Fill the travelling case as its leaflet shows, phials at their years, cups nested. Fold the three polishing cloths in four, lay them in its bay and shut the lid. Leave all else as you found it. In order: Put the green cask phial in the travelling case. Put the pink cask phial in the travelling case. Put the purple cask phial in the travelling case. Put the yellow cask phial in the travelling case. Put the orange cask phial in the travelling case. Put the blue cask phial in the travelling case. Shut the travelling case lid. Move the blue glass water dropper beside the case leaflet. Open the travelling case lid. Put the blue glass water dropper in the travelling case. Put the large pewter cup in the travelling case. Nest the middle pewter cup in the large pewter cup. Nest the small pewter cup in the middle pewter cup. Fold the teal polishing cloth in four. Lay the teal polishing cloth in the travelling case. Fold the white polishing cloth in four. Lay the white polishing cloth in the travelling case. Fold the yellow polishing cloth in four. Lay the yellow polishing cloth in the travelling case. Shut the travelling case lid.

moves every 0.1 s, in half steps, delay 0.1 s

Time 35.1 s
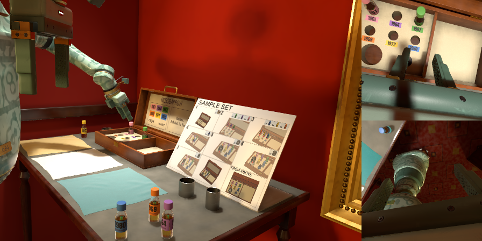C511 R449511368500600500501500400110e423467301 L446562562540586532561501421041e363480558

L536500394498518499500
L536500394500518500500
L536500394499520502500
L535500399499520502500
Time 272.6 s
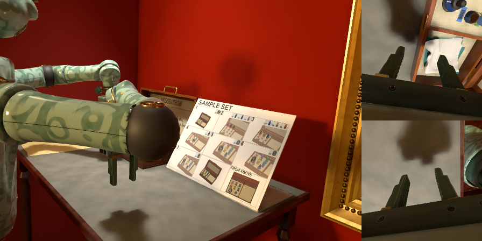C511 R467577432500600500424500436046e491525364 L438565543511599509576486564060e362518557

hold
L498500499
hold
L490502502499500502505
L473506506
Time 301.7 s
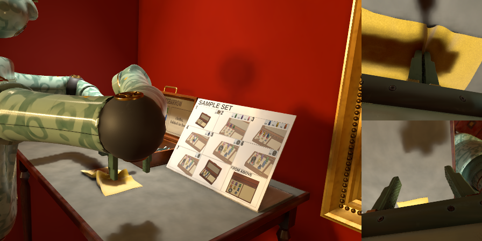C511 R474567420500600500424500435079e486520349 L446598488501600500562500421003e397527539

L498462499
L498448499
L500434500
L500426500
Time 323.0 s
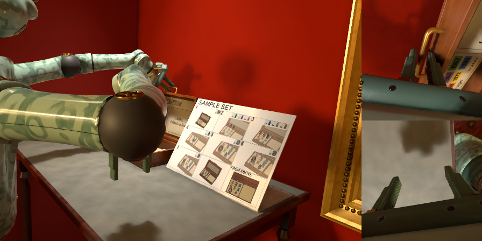C511 R474567420500600500424500435079e485520349 L491530601563556553457583464019e391507542

hold
hold
hold
L498498499500500500494
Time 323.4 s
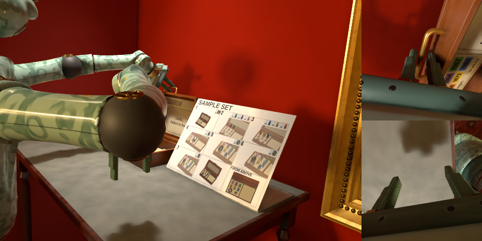C511 R474567420500600500424500435079e485520349 L491530602563556554457583464019e391507542

hold
L498498499500500500496
hold
L498502499500500500497
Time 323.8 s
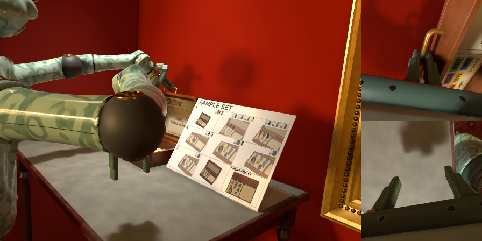C511 R474567420500600500424500435079e485520349 L491530602563556554457583464008e391507542

hold
hold
hold
L492498493497498500500
L485496487496498502500
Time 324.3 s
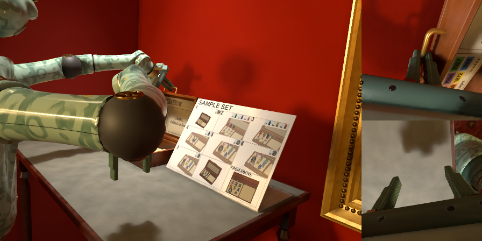C511 R474567420500600500424500435079e485520349 L491530602563556554457583465008e391507542

L474492478495498503500
L465490470492498503500
L456490462490500505500
L450490456491500508500
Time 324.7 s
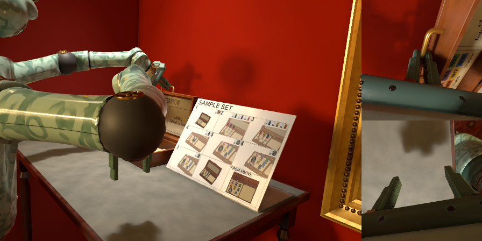C511 R474567420500600500424500435079e485520349 L487528598561558553455581463008e385503545

L444494451489500509500
L441498449488500508500
L441504449486500509500
L441508449488498511500
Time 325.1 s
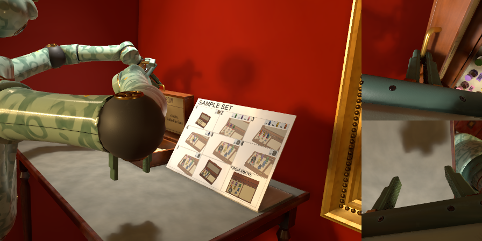C511 R474567420500600500424500435079e485520349 L473527587557566549449575458008e369496550

L441514449489498509500
L444518448488500508500
L446522450486500509500e456488504
L446528452488500511500
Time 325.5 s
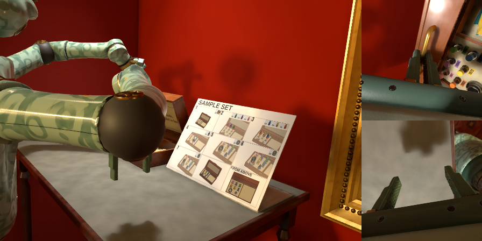C511 R474567420500600500424500435079e485520349 L461531576551574544443568453008e359494552

L447532454489500509500
L449536455489500509500
L453540456489498509500
L456544459489500509500
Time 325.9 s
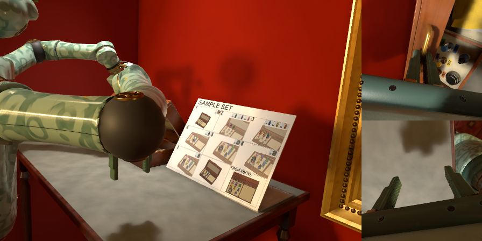C511 R474567420500600500424500435079e486520349 L450537568546579540439561449008e353494553

L458550460489500509500
L459552464491500511500
L464554468491500511500
L470554471491500511500
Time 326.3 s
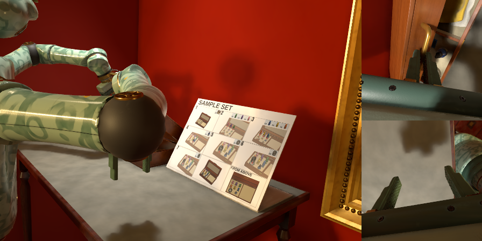C511 R474567420500600500424500435079e486520349 L441548560540585535435553445008e348497555

L476550476492500509500
L480548480493500508500
L483546483493500508500
L486542485495502506500
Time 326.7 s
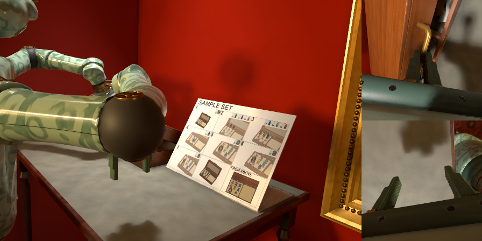C511 R474567420500600500424500435079e486520349 L435559554534589530432545442008e346501556

L489538488495502506500
L492532491496500505500
L497518495497500503500
hold
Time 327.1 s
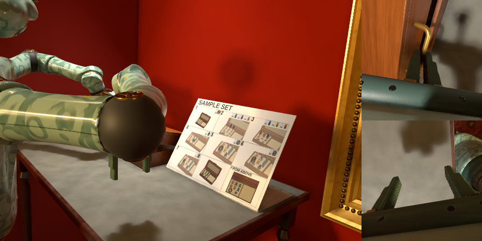C511 R474567420500600500424500435079e486520349 L432569552530592526430540440008e347505557

hold
hold
L500508497499502502500
L497520495
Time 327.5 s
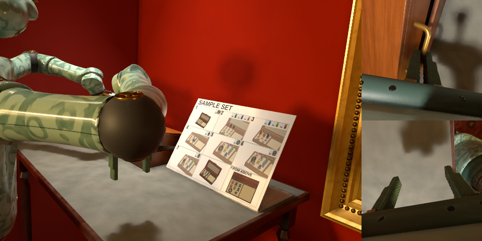C511 R474567420500600500424500435079e486520349 L431569551529592525430539440008e347505557

L497526495497500503500
L497524495497500503500
L498520496497502503500
L500520497497502503500e508498499
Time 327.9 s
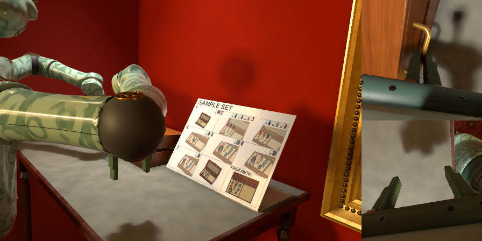C511 R474567420500600500424500435079e486520349 L430576550527593523429536439008e348507558

L500516497e506498500
L501510498499500502500
L500508500
L501504498
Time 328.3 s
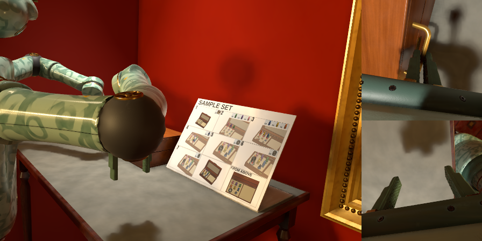C511 R474567420500600500424500435079e486520349 L430579550526594522429533438008e349508558

L503502500500502500500
L503502500
hold
hold
L500502500500500500512
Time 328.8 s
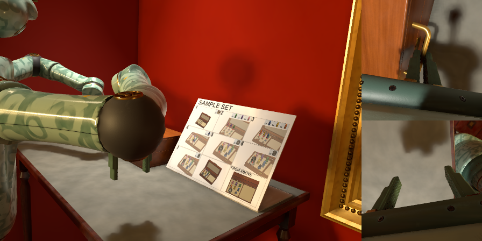C511 R474567420500600500424500435079e486520349 L430580550525594521428533439008e349508558

L500500500
L497494497
L494480495
L491464492
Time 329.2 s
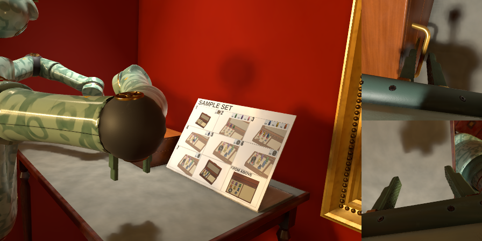C511 R474567420500600500424500435079e486520349 L429578549525594521428533439020e348507558

L485452490500500500513
L469444486497500503500
L451444486495500506524
L429452490492502509500
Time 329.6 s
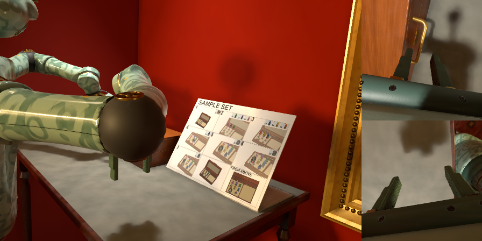C511 R474567420500600500424500435079e486520349 L425569547524595520428532438047e344504557

L412462494492502512521
L409470495491500513500
L413472493489500512515
L425476495491500511500
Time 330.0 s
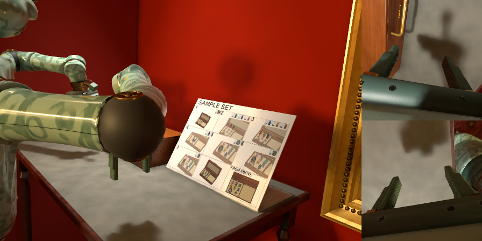C511 R474567420500600500424500435079e485520349 L405560546517598513425522437093e325506555

L437480496492500512507
L452484497495500509500
L467490498496500507500
L482494500
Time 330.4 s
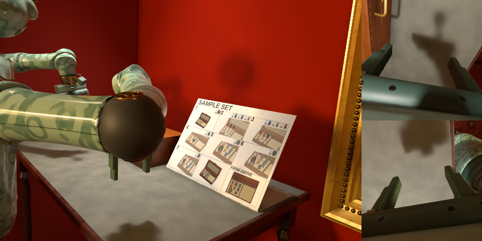C511 R474567420500600500424500435079e485520349 L395556545512599510424516437100e318509553

hold
hold
L498500499
hold
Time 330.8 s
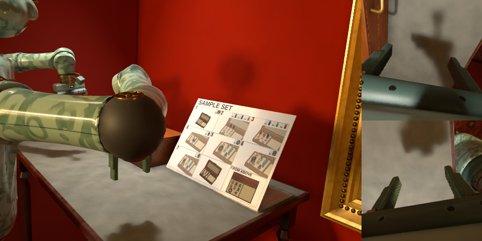C511 R474567420500600500424500435079e486520349 L393556545510599509424514436100e317509553

hold
hold
hold
hold
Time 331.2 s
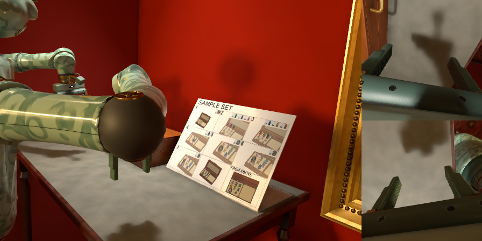C511 R474567420500600500424500435079e486520349 L393556545510599509424514436100e316509553

hold
hold
hold
hold
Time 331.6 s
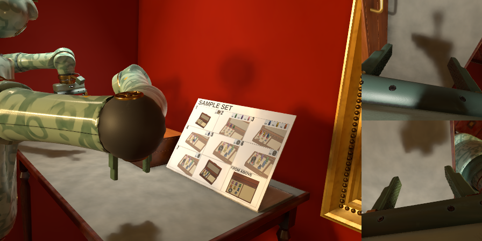C511 R474567420500600500424500435079e486520349 L393556545510599509424514436100e316509553

done
